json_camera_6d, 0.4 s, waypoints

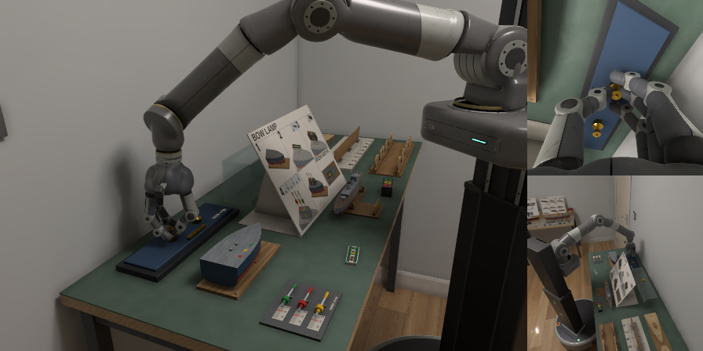R -228 131 1027, -5 94 35, -99 -8 7, 7, tips 0 -14 175, 30 0 174, 0 16 178, -30 0 174. Base. Camera 1334, -2 -94 -35
{"arm": {"position": [-0.228, 0.131, 1.027], "rotation": [-0.092, 0.343, -0.935, -0.995, -0.075, 0.070], "gripper": 0.007, "thumb": [0.000, -0.014, 0.175], "index": [0.030, 0.000, 0.174], "middle": [0.000, 0.016, 0.178], "ring": [-0.030, 0.000, 0.174]}, "base": [0.000, 0.000, 0.000]}

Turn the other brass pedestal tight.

{"arm": {"position": [-0.230, 0.131, 1.027], "rotation": [-0.827, 0.213, -0.520, -0.562, -0.340, 0.754], "gripper": 0.000, "thumb": [0.000, 0.003, 0.167], "index": [0.030, 0.000, 0.174], "middle": [0.000, 0.000, 0.173], "ring": [-0.030, 0.000, 0.174]}, "base": [0.000, 0.000, -0.001]}
